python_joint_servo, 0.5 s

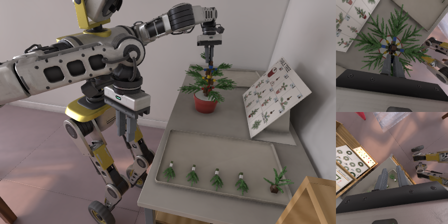R joints 107 54 -91 111 100 -107 -26, 396 -252 1050, -2 -16 -99, -99 12 0, 25. L joints 113 -16 93 114 -100 -99 39, 353 399 1048, 22 -22 -95, -72 -70 0, 8. Torso joints 402. Base. Camera 689 -515 1376, -44 70 -56, 84 54 1
right.servo_j([1.859, 0.937, -1.583, 1.941, 1.740, -1.861, -0.451])
right.gripper.move(0.025)
left.servo_j([1.968, -0.287, 1.628, 1.989, -1.747, -1.720, 0.673])
left.gripper.move(0.008)
torso.move(0.402)
base.move(0.000, 0.000, 0.000)

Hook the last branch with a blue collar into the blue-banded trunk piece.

left.servo_j([1.954, -0.292, 1.641, 1.994, -1.727, -1.709, 0.674])
left.gripper.move(0.000)
